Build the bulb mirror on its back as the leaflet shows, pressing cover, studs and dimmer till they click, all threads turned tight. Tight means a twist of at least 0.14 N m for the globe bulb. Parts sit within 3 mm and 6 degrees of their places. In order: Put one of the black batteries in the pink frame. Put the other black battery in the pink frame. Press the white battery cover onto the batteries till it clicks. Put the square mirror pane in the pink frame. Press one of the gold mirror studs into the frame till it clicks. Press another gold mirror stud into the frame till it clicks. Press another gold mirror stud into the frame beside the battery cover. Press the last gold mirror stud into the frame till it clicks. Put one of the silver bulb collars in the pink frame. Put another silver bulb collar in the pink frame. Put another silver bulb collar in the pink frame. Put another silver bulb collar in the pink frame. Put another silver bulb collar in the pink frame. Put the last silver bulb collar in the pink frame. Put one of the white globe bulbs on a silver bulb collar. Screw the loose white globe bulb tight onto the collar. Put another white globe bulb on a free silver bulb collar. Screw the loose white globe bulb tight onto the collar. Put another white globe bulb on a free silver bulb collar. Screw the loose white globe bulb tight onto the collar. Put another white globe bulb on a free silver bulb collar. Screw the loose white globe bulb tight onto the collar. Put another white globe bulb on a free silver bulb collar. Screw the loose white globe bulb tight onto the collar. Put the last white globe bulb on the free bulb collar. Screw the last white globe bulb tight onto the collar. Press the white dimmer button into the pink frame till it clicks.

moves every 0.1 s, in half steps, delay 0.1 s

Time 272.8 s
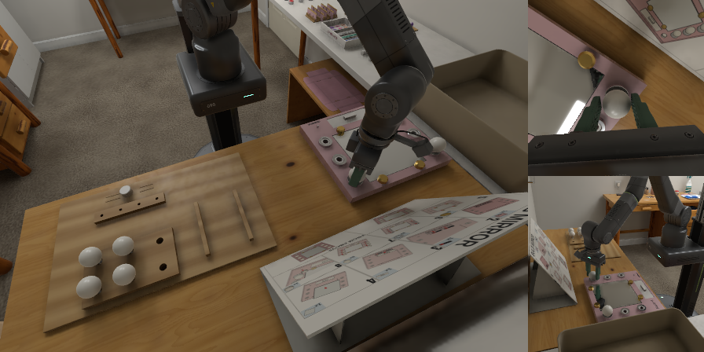C553 R550625342500600500451500413044e516499395

R497498501500452500500
R497498501500408500500
R497498501500390500500
R498498499500386500500
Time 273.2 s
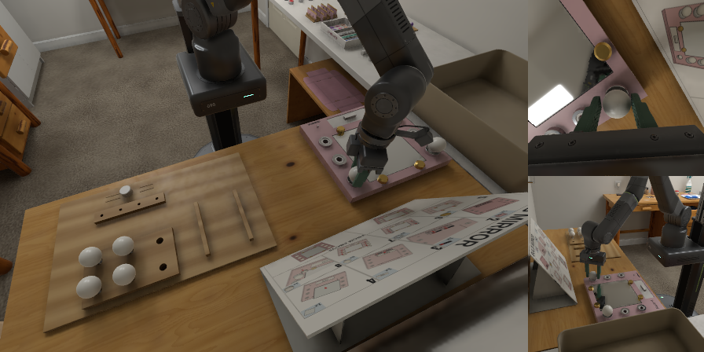C553 R550625342499600500496500400044e516499395

R498498499500386500500
R497498501500386500500
R497498501500386500500
R497498501500392500494
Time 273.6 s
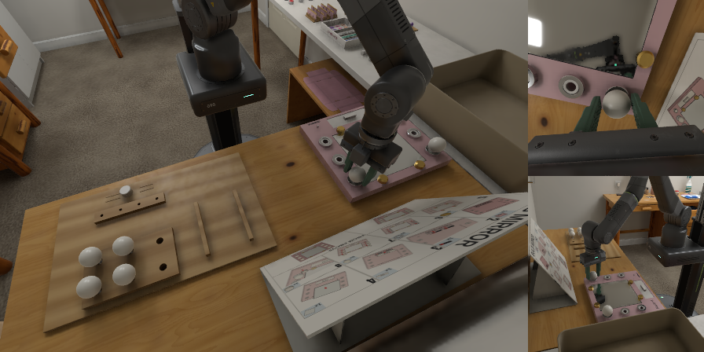C553 R550625342500600499574500432044e516499395

R497498501500434500500
R497498501500478500500
hold
R497500501500500500494
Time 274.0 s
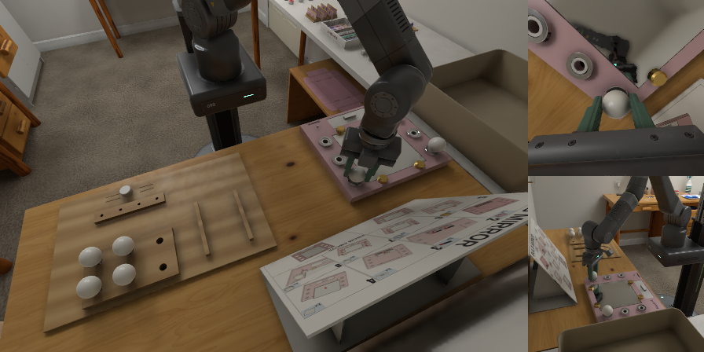C553 R550625342500600499594500467039e516499395

hold
R497500501500508500494
R497500501500548500500
R497500501501592498500
